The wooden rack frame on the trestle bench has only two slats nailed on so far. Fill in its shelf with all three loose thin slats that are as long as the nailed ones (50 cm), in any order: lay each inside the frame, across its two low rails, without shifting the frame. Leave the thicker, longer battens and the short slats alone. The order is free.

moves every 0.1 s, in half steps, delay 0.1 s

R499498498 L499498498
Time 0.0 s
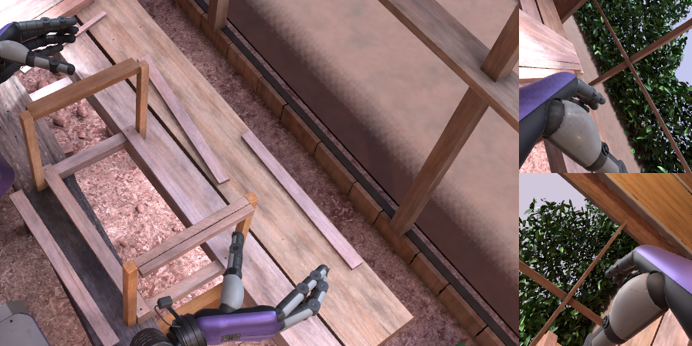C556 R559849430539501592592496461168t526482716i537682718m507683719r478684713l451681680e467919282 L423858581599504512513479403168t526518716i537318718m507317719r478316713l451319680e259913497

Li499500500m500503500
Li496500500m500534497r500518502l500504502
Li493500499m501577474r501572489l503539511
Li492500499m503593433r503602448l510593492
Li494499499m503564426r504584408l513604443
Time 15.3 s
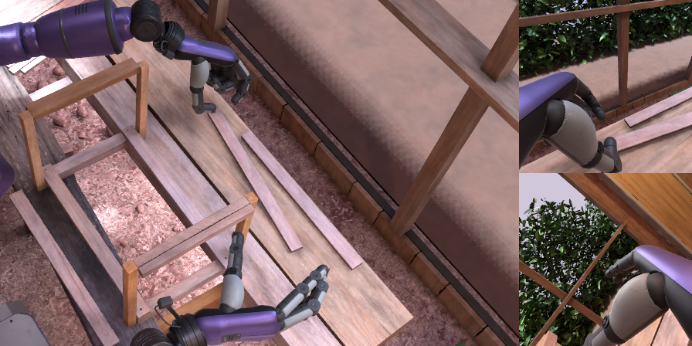C556 R559849430539501592592496461168t526482716i537682718m507683719r478684713l451681680e467919282 L530896571528587458412505452027t529455696i528381698m511424630r483429616l463432604e359855562

Le511454512
Le512454511
Le512454511
Le513456508
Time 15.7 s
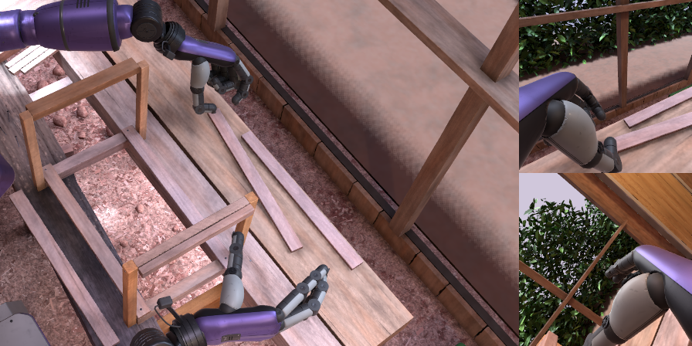C556 R559849430540501592592496461168t526482716i537682718m507683719r478684713l451681680e467919282 L530896570528587458412505452027t529455696i528381698m511424630r483429616l463432604e357845567

Le516456506
Le519456504
Le520458501
Le523458499
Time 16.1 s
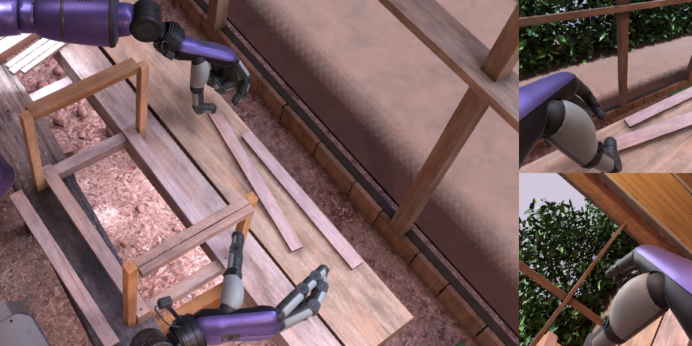C556 R559849430540501592592496461168t526482716i537682718m507683719r478684713l451681680e467919282 L530896571528586458412505452027t529455696i528381698m511424630r483429616l463432604e356834571

Le525460498
Le527460496
Le527462494
Le530464491
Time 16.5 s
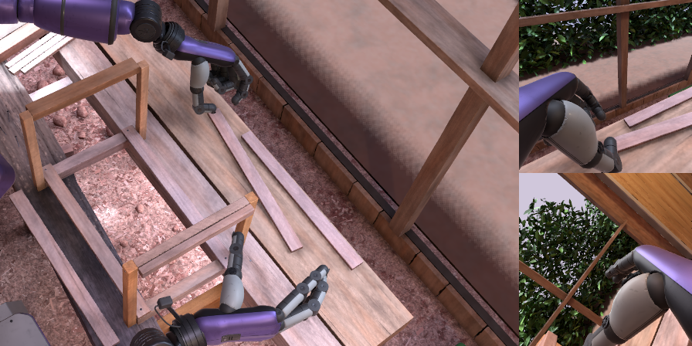C556 R559849430540501592592496460168t526482716i537682718m507683719r478684713l451681680e467919282 L530896571528586458412506452027t529455696i528381698m511424630r483429616l463432604e356823573

L497494499e532466490
Le534468489
Le535470488
Le534472486
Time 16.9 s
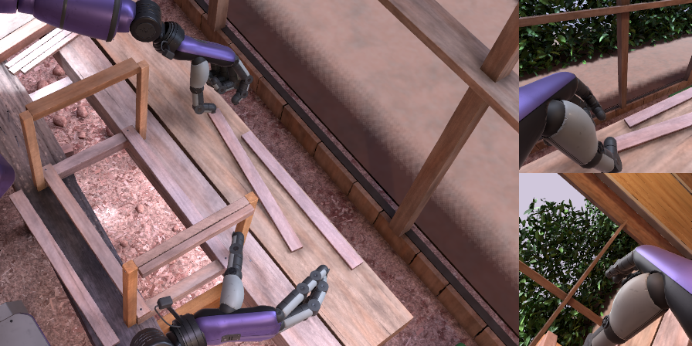C556 R559849430540501592592496460168t526482716i537682718m507683719r478684713l451681680e467919282 L530896571528586458412506452027t529455696i528381698m511424630r483429616l463432604e357812573

Le536474485
Le538478484
Le539480483
Le539484483
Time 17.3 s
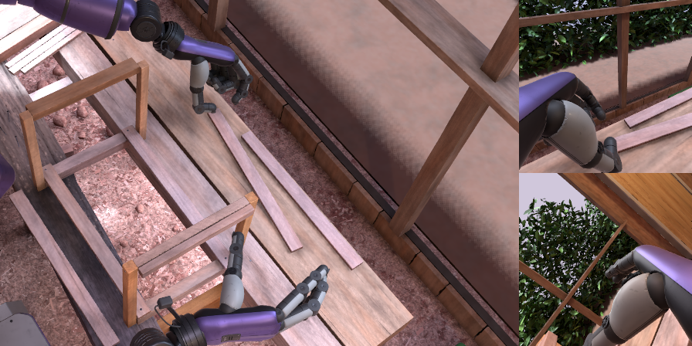C556 R559849430540501592592496460168t526482716i537682718m507683719r478684713l451681680e467919282 L530896571529586458412506452027t529455696i528381698m511424630r483429616l463432604e360802572

Le539488483
hold
hold
hold
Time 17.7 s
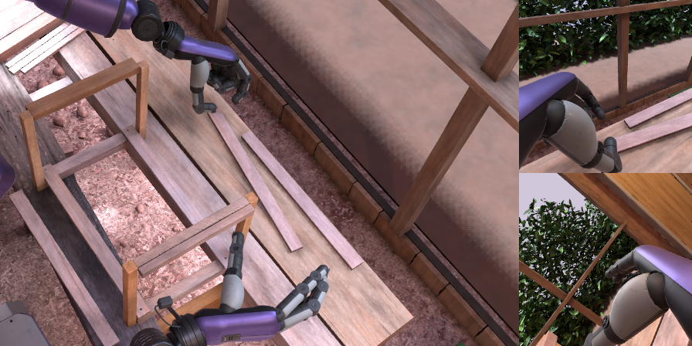C556 R559849430540501592592496461168t526482716i537682718m507683719r478684713l451681680e467919282 L530895571528586458412506452027t529455696i528381698m511424630r483429616l463432604e362795570

hold
hold
L513486487502500503500
L531472474506502508500
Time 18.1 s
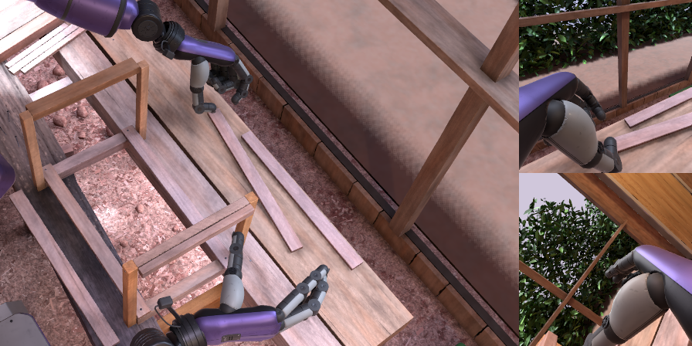C556 R559849430539501592592496461168t526482716i537682718m507683719r478684713l451681680e467919282 L530896571528587458412505452027t529455696i528381698m511424630r483429616l463432604e363794570

L552458455509504513500
L564454442514502517500e615466431
L570458433517500518500e627462416
L574464428518498516500e625472410
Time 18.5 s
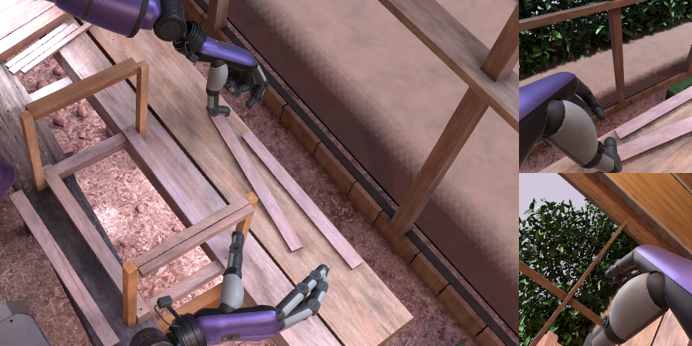C556 R559849430540501592592496460168t526481716i537682718m507683719r478684713l451681680e467920282 L541889562518591462411499454027t529455696i528381698m511424630r483429616l463432604e376787562

L574472423521498513500e616494411
Re508500509 L570486418521496510500e605522416
L568502415522492507500e597542422
L565510414521492503500e587554426
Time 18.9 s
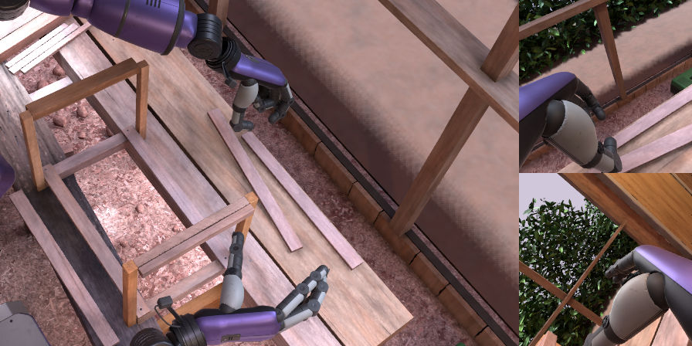C556 R559849430540501592592496460168t526482716i537682718m507683719r478684713l451681680e467919282 L556885547509596473413494452027t529455696i528381698m511424630r483429616l463432604e396781546

L561520412520492501500e584564424
L560524413519492499500e582558415
L558528412521492498500e584566406
L557528413521492498500e580584404
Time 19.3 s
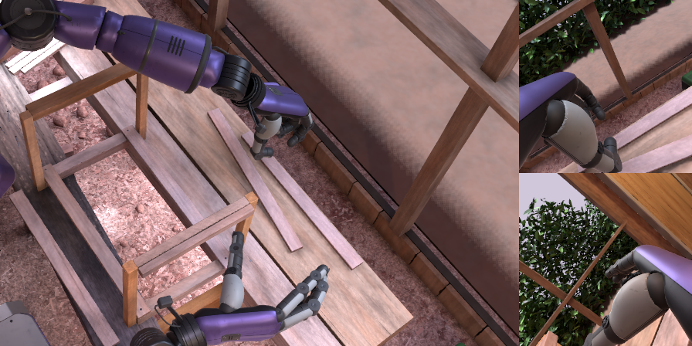C556 R559849430540501592592496460168t526481716i537682718m507683719r478684713l451681680e467919282 L569889530507599486416498445027t529455696i528381698m511424630r483429616l463432604e412787531

L553526418519492499500e575594398
L547528427519494499500e565592393
L536532439515496497500e556586401
L526534453512496497500e542582413
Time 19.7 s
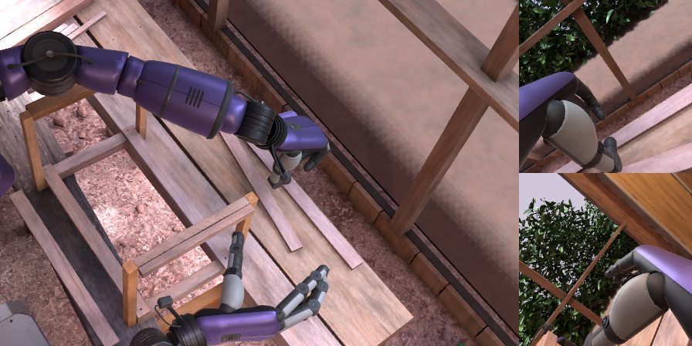C556 R559849430540501592592496460168t526481716i537682718m507683719r478684713l451681680e467919282 L581895515505600499419503441027t529455696i528381698m511424630r483429616l463432604e425799511

L514532471e529576436
L503532483505500497500e517570457
L498518494
hold
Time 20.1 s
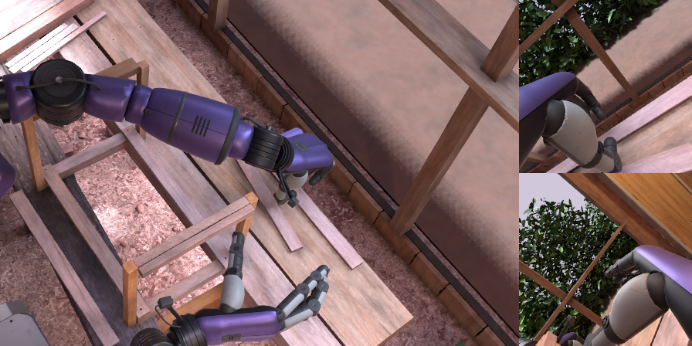C556 R559849430539501592592496461168t526481716i537682718m507683719r478684713l451681680e467919282 L584902510505600504420506440027t529455696i528381698m511424630r483429616l463432604e430809501

hold
hold
hold
Le514518464
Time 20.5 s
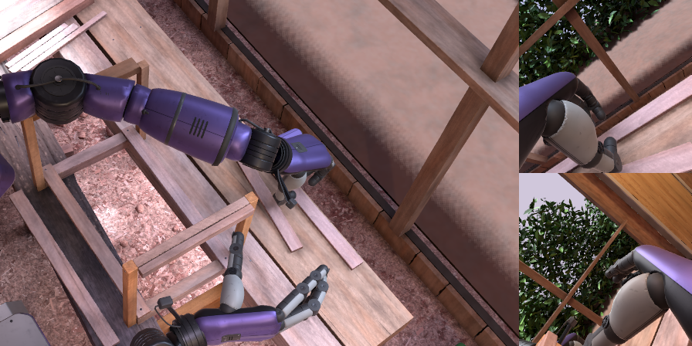C556 R559849430539501592592496461168t526481716i537682718m507683719r478684713l451681680e467919282 L584903510506600504420507440027t529455696i528381698m511424630r483429616l463432604e430810502

L495496496e516508460
Le517504457
Le517506457
Le517510457
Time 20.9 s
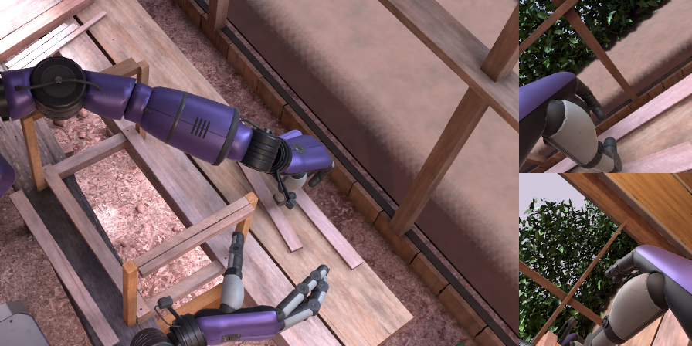C556 R559849430540501592592496461168t526481716i537682718m507683719r478684713l451681680e467919282 L584903510506600504420507440027t529455696i528381698m511424630r483429616l463432604e430806501

Le517514457
Le517516457
Le517518457
Le515520458
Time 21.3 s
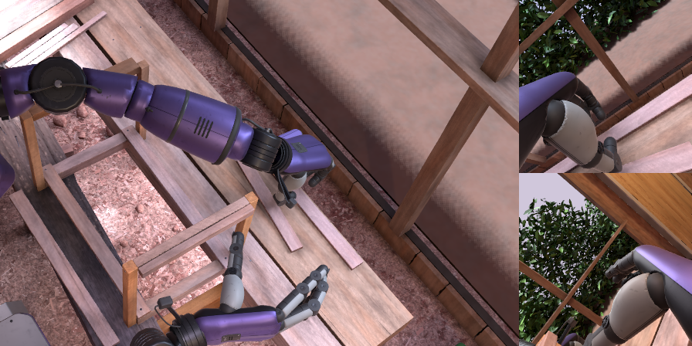C556 R559849430540501592592496461168t526481716i537682718m507683719r478684713l451681680e467919282 L584903510506600504420507440027t529455696i528381698m511424630r483429616l463432604e431800498

Le513522459
Le516528460
hold
hold
